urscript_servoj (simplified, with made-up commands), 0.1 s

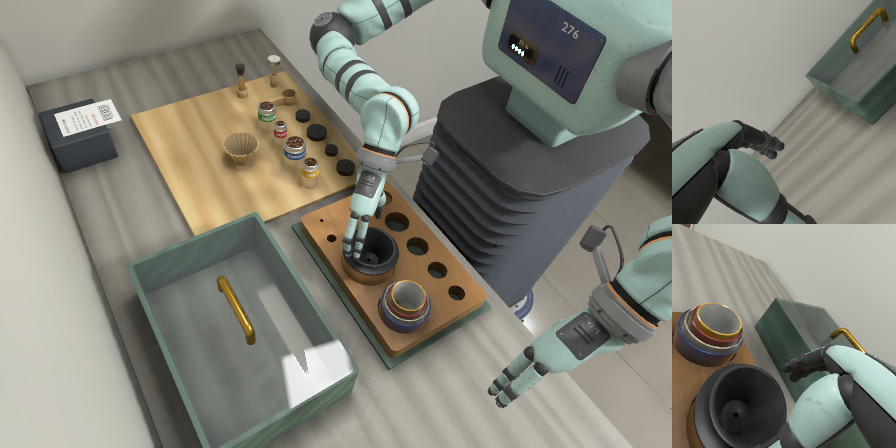R joints 62 28 -60 106 59 -85 81, 468 54 871, -3 12 -99, 87 49 3, 81, tips 13 -10 103, 20 89 104, 6 89 105. L joints 46 101 -39 118 91 -63 61, 480 383 1000, 0 0 -100, -100 0 0, 81, tips 13 10 103, 18 -89 104, 3 -89 105. Torso joints 233. Base. Camera 814 417 1529, -37 -49 -79, -85 53 8
right: servoj([1.0845, 0.4836, -1.0496, 1.8467, 1.0249, -1.4849, 1.4116])
right: rq_move(0)
right: set_thumb([0.013, -0.010, 0.103])
right: set_index([0.020, 0.089, 0.104])
right: set_middle([0.006, 0.089, 0.105])
left: servoj([0.8004, 1.7549, -0.6747, 2.0642, 1.5958, -1.0916, 1.0590])
left: rq_move(0)
left: set_thumb([0.013, 0.010, 0.103])
left: set_index([0.018, -0.089, 0.104])
left: set_middle([0.003, -0.089, 0.105])
set_torso([0.233])
set_base([0.000, 0.000, 0.0000])

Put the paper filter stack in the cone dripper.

right: servoj([1.0609, 0.5947, -1.0125, 1.9143, 1.0701, -1.5027, 1.4116])
right: set_thumb([0.013, -0.011, 0.102])
right: set_index([0.021, 0.090, 0.104])
left: servoj([0.8011, 1.7547, -0.6745, 2.0651, 1.5955, -1.0933, 1.0606])
